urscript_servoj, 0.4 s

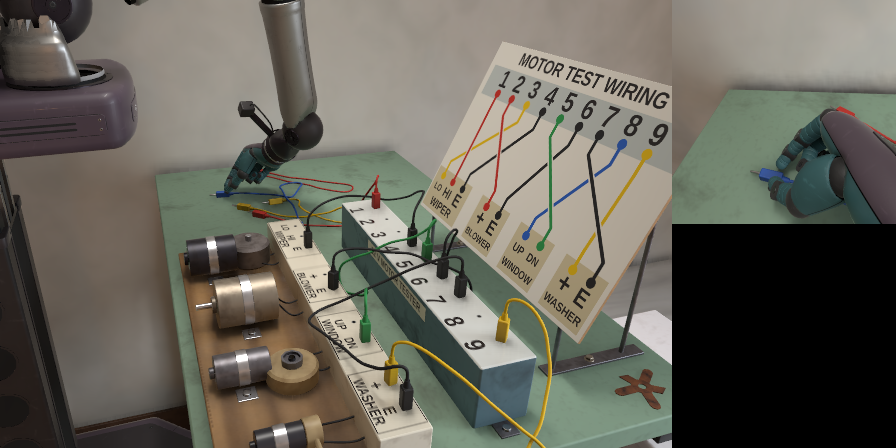R joints -12 73 3 97 -116 -54 68, 323 241 24, -64 11 -76, 17 99 0, 2, tips 15 34 123, 16 59 124, 6 43 73, -10 40 65, -21 39 59. Torso joints 799. Base. Camera 148 -930 489, 30 85 -43, 94 -33 0
servoj([-0.2144, 1.2736, 0.0535, 1.6857, -2.0231, -0.9375, 1.1848])
rq_move(250)
set_thumb([0.015, 0.034, 0.123])
set_index([0.016, 0.059, 0.124])
set_middle([0.006, 0.043, 0.073])
set_ring([-0.010, 0.040, 0.065])
set_little([-0.021, 0.039, 0.059])
set_torso([0.799])
set_base([0.000, 0.000, 0.0000])

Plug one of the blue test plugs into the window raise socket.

servoj([-0.2242, 1.3230, 0.0564, 1.6547, -2.0194, -0.9324, 1.1723])
rq_move(232)
set_thumb([0.015, 0.030, 0.124])
set_index([0.015, 0.064, 0.125])
set_middle([0.006, 0.043, 0.074])
set_ring([-0.010, 0.040, 0.066])
set_little([-0.021, 0.039, 0.060])
set_base([0.000, 0.000, -0.0005])
